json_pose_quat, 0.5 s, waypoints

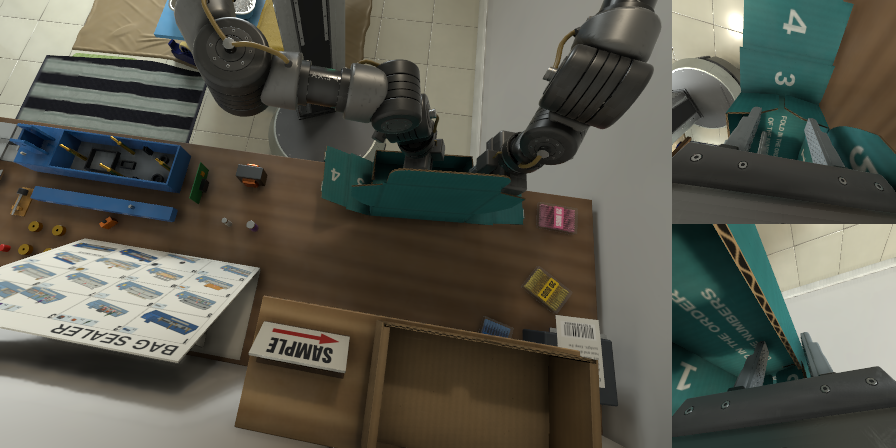R 534 158 799, 15 39 -91, -90 43 4, 44. L 611 221 852, -3 -13 -99, 93 -36 2, 59. Base. Camera 781 -104 1456, -26 3 -97, 23 97 -3
{"right": {"position": [0.534, 0.158, 0.799], "rotation": [0.169, -0.520, 0.827, 0.130], "gripper": 0.044}, "left": {"position": [0.611, 0.221, 0.852], "rotation": [0.047, 0.824, 0.563, -0.050], "gripper": 0.059}, "base": [0.000, 0.000, 0.000]}

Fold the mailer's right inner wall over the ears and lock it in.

{"right": {"position": [0.516, 0.104, 0.888], "rotation": [0.166, -0.527, 0.823, 0.130], "gripper": 0.049}, "left": {"position": [0.611, 0.223, 0.843], "rotation": [0.041, 0.823, 0.564, -0.054]}}
